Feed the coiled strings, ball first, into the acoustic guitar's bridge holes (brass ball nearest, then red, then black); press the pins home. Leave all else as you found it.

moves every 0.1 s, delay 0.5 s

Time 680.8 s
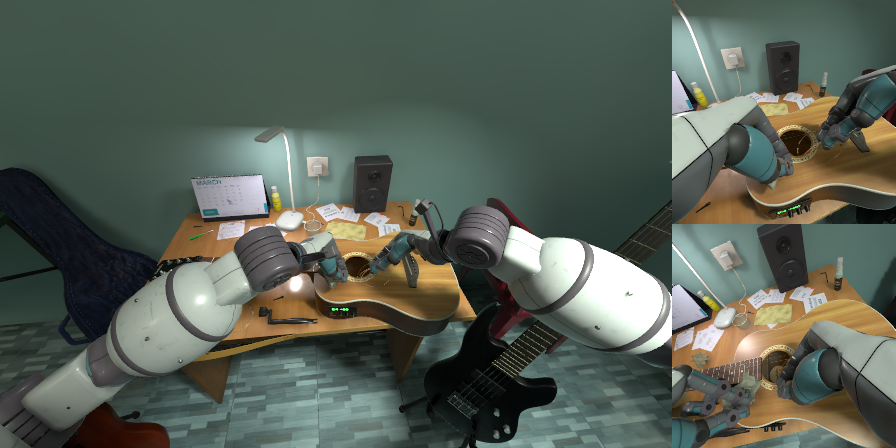C540 R521620348428569490525539589000t517552653i525564655m509556578e647597264 L500623344547588500500500400000t521452654i525435655m509444578e378619268 E494540

Rt506519493 Lt502476491i504525490
Ri504481492 Lt502477492i504523491
Lt502478492i504522491
Ri501482493 Li504521492
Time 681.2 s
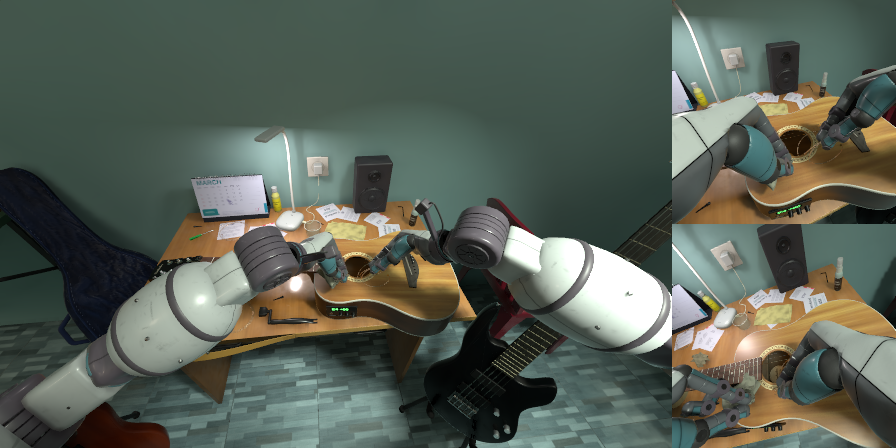C540 R521620348428569490525539589000t517552653i525564655m509556578e647597264 L500623344547588500500500400000t521452654i525435655m509444578e378619268 E494540

Rt504515495i495487495 Lt502477492
Lt502478492i504520492
Lt502478493
Ri501489495 Li504519493
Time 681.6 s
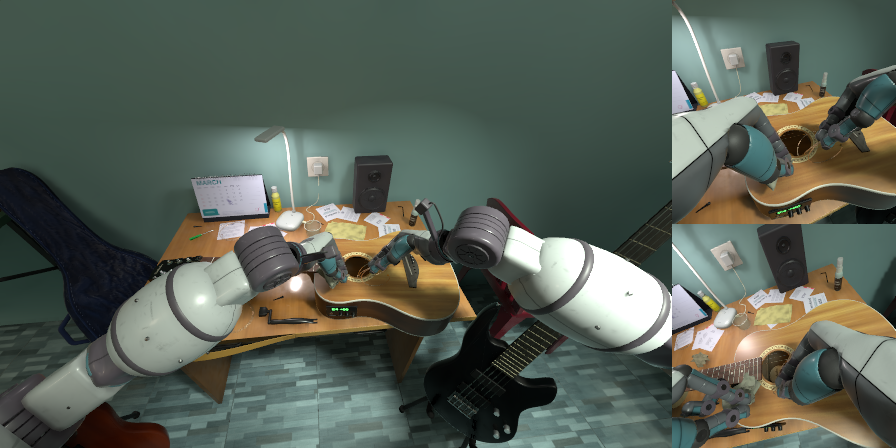C540 R521620348428569490525539589000t519553653i531562655m509556578e647597264 L500623344547588500500500400000t521452654i525435655m509444578e378619268 E494540

hold
hold
hold
hold
